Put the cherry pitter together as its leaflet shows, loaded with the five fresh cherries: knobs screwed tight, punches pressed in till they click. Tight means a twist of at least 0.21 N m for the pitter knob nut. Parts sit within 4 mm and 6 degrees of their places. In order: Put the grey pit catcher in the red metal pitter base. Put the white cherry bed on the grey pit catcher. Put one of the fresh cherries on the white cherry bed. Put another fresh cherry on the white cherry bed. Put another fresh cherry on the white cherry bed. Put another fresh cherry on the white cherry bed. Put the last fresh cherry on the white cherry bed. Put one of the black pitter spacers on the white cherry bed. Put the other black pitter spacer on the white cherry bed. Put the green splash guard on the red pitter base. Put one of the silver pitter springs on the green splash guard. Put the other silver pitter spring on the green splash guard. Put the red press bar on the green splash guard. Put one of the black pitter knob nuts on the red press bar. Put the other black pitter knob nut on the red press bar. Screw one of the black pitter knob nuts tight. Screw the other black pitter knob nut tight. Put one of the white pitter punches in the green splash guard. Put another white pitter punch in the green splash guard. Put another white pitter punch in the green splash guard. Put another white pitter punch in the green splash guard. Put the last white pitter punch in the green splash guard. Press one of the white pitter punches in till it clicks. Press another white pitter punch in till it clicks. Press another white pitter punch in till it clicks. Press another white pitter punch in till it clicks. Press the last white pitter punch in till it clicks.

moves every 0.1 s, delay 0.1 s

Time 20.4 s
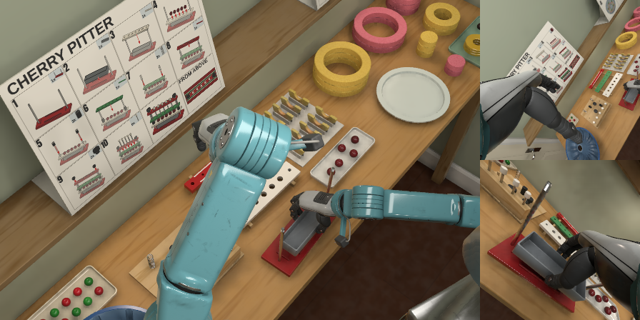C555 R545829440494600505421492561045t516516624i524576625m506575625e640783418 L499692384500600500548499412096t515512623i521394624m504394625e485697322

R498501503
hold
hold
Rt500521496
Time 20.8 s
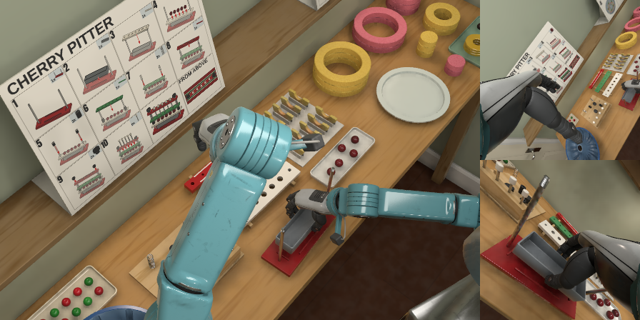C555 R543829442493600505421491561045t516516624i524576625m506575625e639782418 L499692384500600500548499412096t515512623i521394624m504394625e485697322

hold
hold
R501507499500498500500
R502514498499497500500
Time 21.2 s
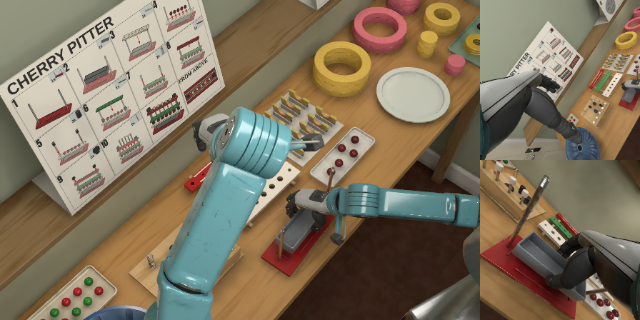C555 R543829442493600505421491561045t516516624i524576625m506576625e639782418 L499692384500600500548499412096t515512623i521394624m504394625e485697322

R502516499
R501513500500499500500
R500507499
hold
